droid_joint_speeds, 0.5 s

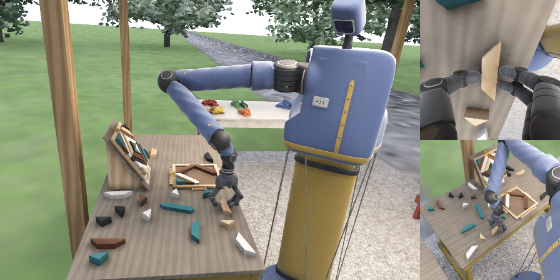R joints 76 71 -120 137 -61 -34 14, 351 -371 865, 0 1 -100, -70 72 1, 32, tips 0 -28 159, 15 27 160, -15 26 160. Torso joints 867. Base. Camera 1479 119 1659, -83 -44 -35, -49 87 6

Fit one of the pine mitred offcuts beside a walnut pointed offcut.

[0.00, 0.00, 0.00, 0.00, -0.01, 0.01, 0.00, 0.86, 0.000, 0.005, -0.003, 0.000, -0.005, -0.003, 0.000, -0.005, -0.001, 0.000, 0.000, 0.000, 0.000]
